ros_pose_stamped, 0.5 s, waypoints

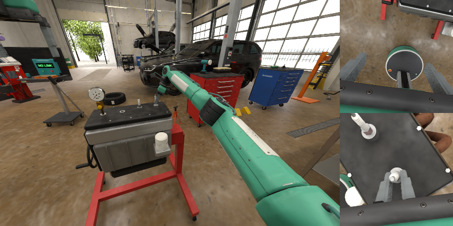R 848 -170 45, 17 41 -90, 92 -40 -1, 16. L 614 236 336, 0 0 -100, 0 -100 0, 110. Camera 142 -28 337, 84 -28 -47, -32 -95 0
right_pose: {position: {x: 0.8481, y: -0.1696, z: 0.0452}, orientation: {x: -0.816, y: -0.532, z: -0.187, w: 0.126}}
right_gripper: {position: 0.0155}
left_pose: {position: {x: 0.6144, y: 0.2362, z: 0.3363}, orientation: {x: 1.000, y: 0.000, z: -0.001, w: 0.000}}
left_gripper: {position: 0.1100}

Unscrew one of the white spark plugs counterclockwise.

right_pose: {position: {x: 0.8449, y: -0.1705, z: 0.0487}, orientation: {x: -0.928, y: -0.297, z: -0.213, w: 0.071}}
right_gripper: {position: 0.0365}
left_pose: {position: {x: 0.6146, y: 0.2357, z: 0.3364}, orientation: {x: 1.000, y: 0.000, z: -0.001, w: 0.000}}
